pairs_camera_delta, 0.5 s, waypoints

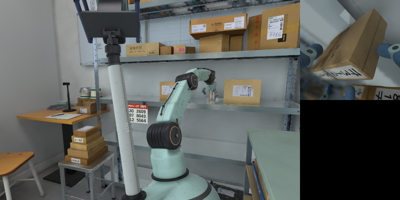R 507 -68 1515, 36 46 81, 93 -21 -29, 87, tips 0 -52 147, 45 26 146, -44 26 146. Base. Camera 1169, -2 -99 -15

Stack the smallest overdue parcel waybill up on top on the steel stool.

position x=+34 y=+14 z=+21 rotation rx=+11.2 ry=+3.6 rz=+10.8 grip=+1 index index_x=+0 index_y=+0 index_z=+0 middle middle_x=+0 middle_y=+0 middle_z=+0
